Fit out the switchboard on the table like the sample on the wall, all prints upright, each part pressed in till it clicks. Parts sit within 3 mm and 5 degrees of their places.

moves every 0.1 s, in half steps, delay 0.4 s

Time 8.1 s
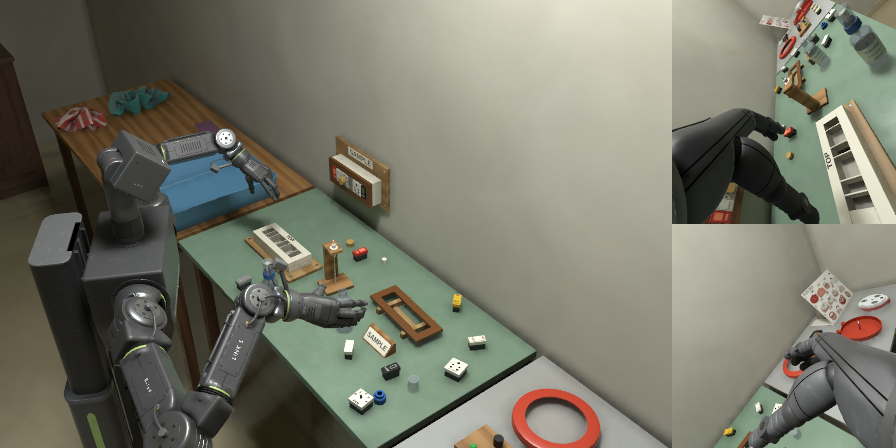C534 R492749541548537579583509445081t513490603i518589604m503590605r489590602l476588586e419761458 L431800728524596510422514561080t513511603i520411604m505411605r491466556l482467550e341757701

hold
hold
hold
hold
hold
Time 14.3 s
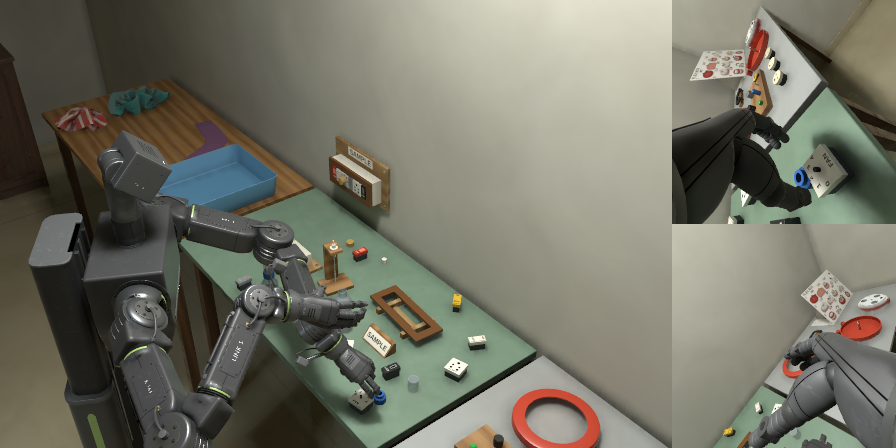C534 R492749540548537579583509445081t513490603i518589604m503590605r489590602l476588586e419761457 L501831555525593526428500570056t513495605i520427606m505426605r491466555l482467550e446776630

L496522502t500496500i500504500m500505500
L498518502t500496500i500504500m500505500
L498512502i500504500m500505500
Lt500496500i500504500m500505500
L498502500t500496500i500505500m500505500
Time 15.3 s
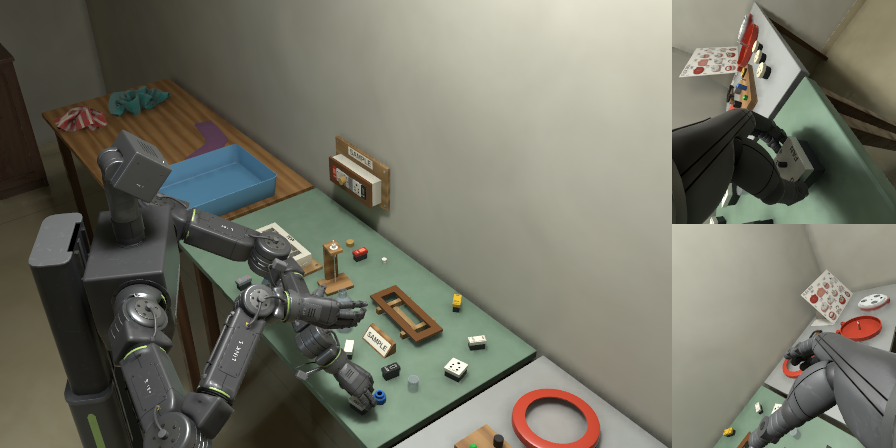C534 R492749540548537579583509445081t513490603i518589604m503590605r489590602l476588586e419761457 L500842556525593526428500570042t513489605i520434606m505434605r491466555l482467550e443785629

L498470504i499512498m500512497l501500498
L497442506i499513498m500513497r500500498l501500498
L490412521t502477495r500500498
L482398538i499512498m499512497r500500498l500500498e515454555
L474398565500502500500e510450583
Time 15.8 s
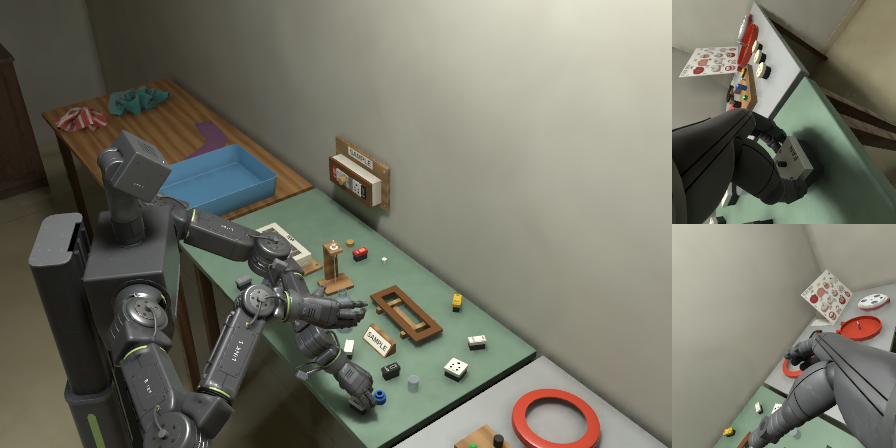C534 R492749540548537579583509445081t513490603i518589604m503590605r489590602l476588586e419761457 L500842556524593526428499570039t513487604i520435605m505435605r492466553l482467548e443785629

L466412588r500500498l500500498e502452600
L458434608500504500500
L453454619
L452474625500504502500t501476494r500499498l500499499
L450486627502504502500
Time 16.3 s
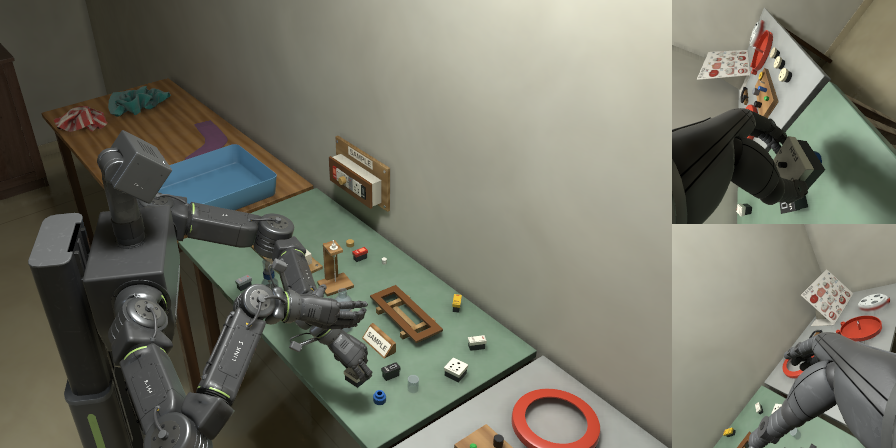C534 R492749540548537579583509445081t513490603i518589604m503590605r489590602l476588586e419761457 L496821566525593525429500570039t513487605i520436605m505436605r492466550l482467545e446775643

L450494629502504502500
L450498629502504502500e423482620
L450500629500504502500e413476615
L448500630500504502500
L448500630500504500500
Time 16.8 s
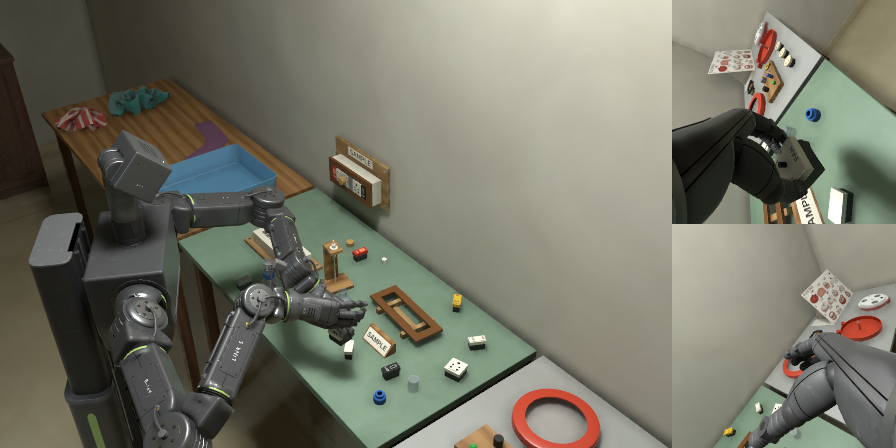C534 R492749540548537579583509445081t513490603i518589604m503590605r489590602l476588586e419761457 L487814590526593524431500572039t513487604i520435605m505436605r492466548l482466544e439772666

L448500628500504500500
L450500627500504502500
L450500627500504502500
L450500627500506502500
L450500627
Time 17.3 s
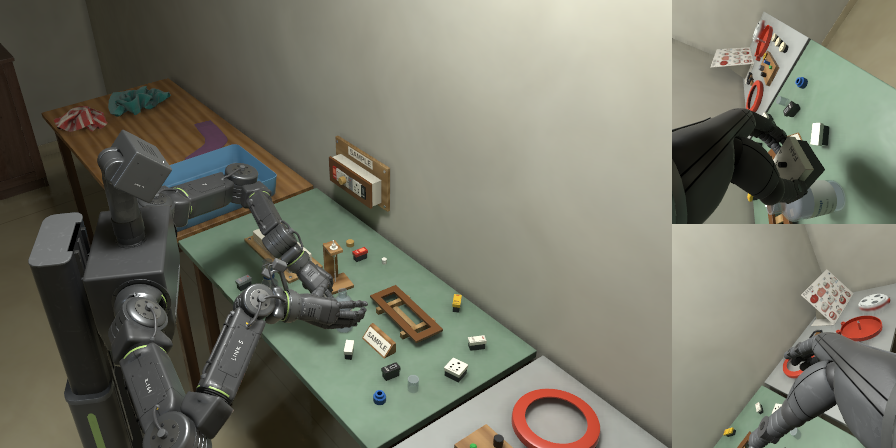C534 R492749540548537579583509445081t513490603i518589604m503590605r489590602l476588586e419761457 L476814622528593523434501575039t513487604i520435605m505436605r492466548l482466544e413767695

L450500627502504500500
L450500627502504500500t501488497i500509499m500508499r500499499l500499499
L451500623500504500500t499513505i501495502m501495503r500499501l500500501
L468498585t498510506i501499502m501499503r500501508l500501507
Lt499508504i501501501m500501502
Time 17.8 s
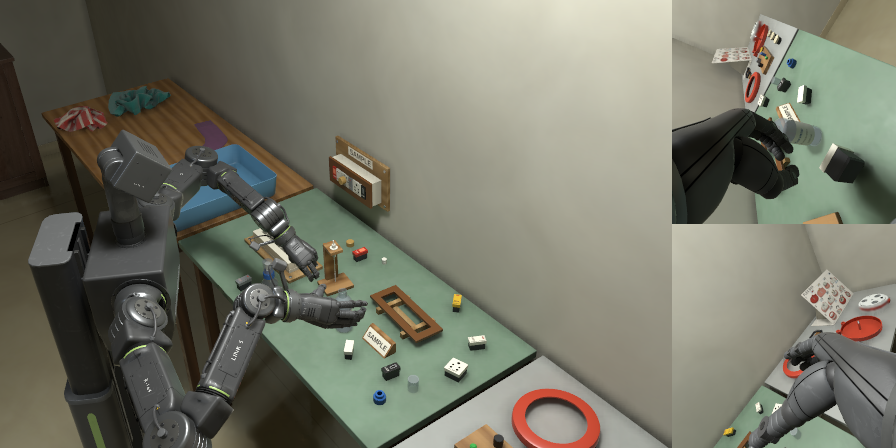C534 R492749540548537579583509445081t513490603i518589604m503590605r489590602l476588586e419761457 L465814650528593522437500578006t514466600i519446604m505446602r492466548l482466544e384759707

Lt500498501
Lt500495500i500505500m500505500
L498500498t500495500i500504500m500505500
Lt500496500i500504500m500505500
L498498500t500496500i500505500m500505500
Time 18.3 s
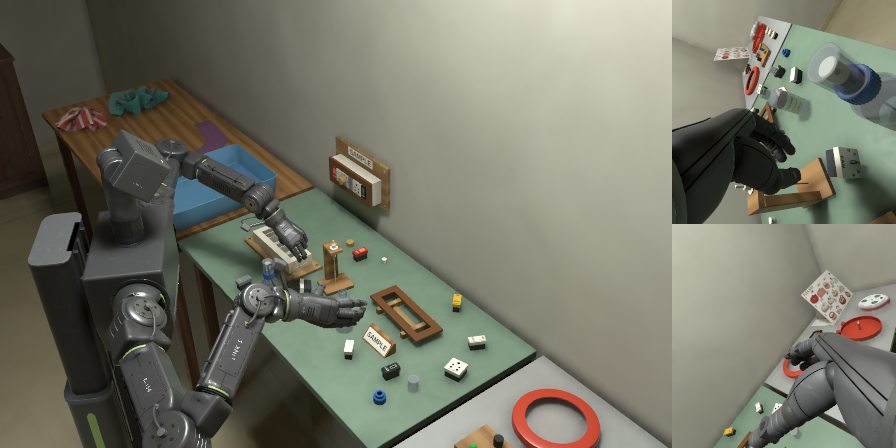C534 R492749541548537579583509445081t513490603i518589604m503590605r489590602l476588586e419761457 L459814667528593521438501579011t513472604i520449605m505448605r492466555l482467550e369755708

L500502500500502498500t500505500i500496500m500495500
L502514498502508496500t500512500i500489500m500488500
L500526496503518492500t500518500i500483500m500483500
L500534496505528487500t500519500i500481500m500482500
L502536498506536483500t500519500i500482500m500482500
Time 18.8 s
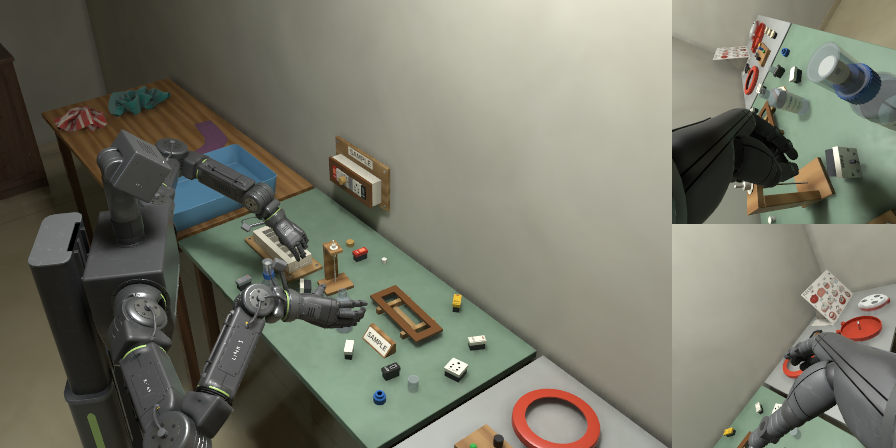C534 R492749540548537579583509445081t513490603i518589604m503590605r489590602l476588586e419761457 L459814667528593522438500579000t513467605i520454605m505455605r492466556l482467550e369755708

L502536498508538481500i500487500m500487500
L502536498508538479500
L500536498508540481500
L500536498508540481500
L502536500508540481500
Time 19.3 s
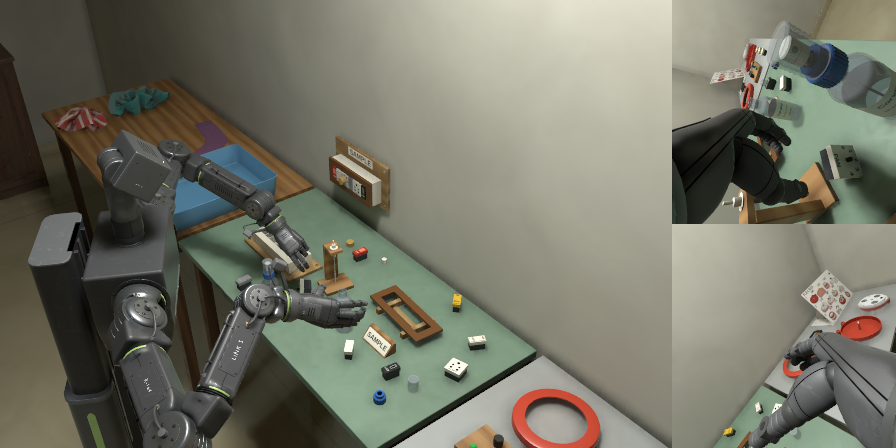C534 R492749540548537579583509445081t513490603i518589604m503590605r489590602l476588586e419761457 L460822666542589517457502590053t513493605i520428606m505428605r492466556l482467550e370756708

L502536500508536481500
L500532500507528485500
L500526498505518489500
hold
hold
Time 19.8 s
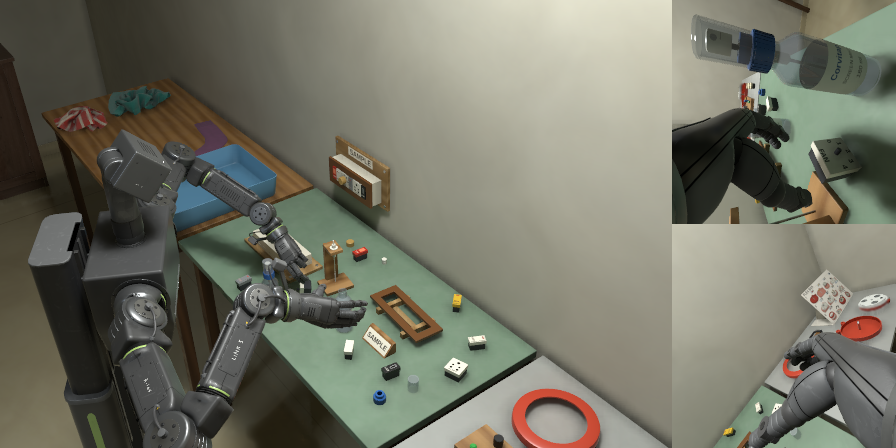C534 R492749540548537579583509445081t513490603i518589604m503590605r489590602l476588586e419761457 L461829666557582508483501599058t513496605i520425606m505425605r492466556l482467550e372758708

L498500500500502500500
hold
hold
hold
hold
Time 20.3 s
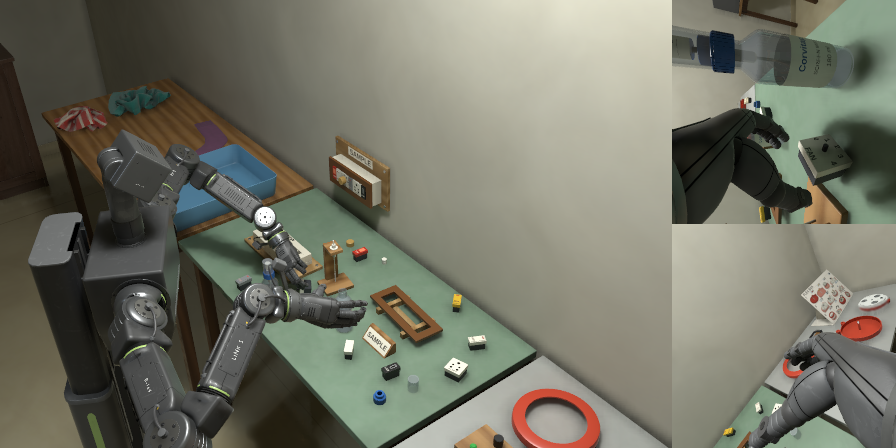C534 R492749540548537579583509445081t513490603i518589604m503590605r489590602l476588586e419761457 L461833666562578504494499600058t513496605i520425606m505425605r492466556l482467550e374760708

hold
L498498498
L498500496
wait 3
L500512500
L500524500
L498534500
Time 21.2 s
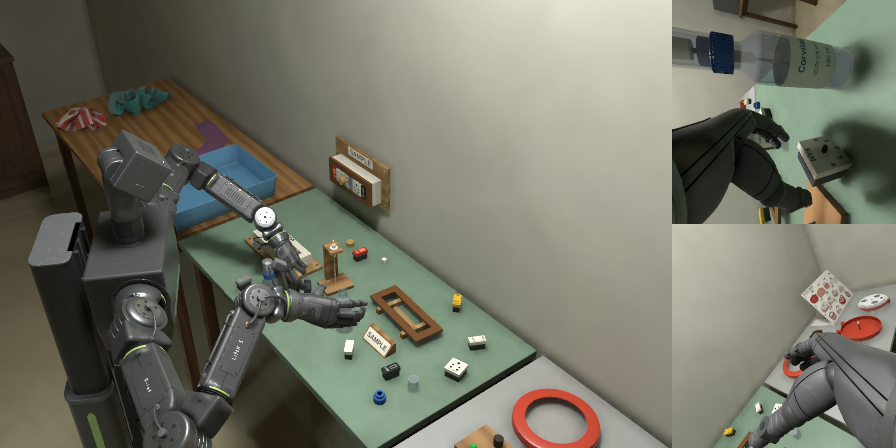C534 R492749540548537579583509445081t513490603i518589604m503590605r489590602l476588586e419761457 L461834665562579504495499600058t513496605i520425606m505425605r492466556l482467550e375760708

L498536498t500499500i500502500m500501500
L498532500t500495500i500501500m500502500l500500499
L498526500t500498500
L498518500t500496500i500504500m500505500
L498512500t500496500m500505500l501500500
L498506498i500504500m500505500
